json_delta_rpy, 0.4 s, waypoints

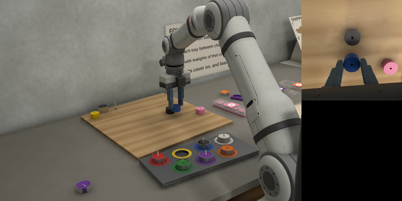R 670 -142 67, 0 0 -100, 0 -100 0, 34. Base. Camera -315 558 529, 81 -48 -35, -53 -84 -6

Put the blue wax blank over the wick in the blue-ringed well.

{"arm": {"position": {"x": -41.4, "y": 14.0, "z": 33.4}, "grip": 0.29}}
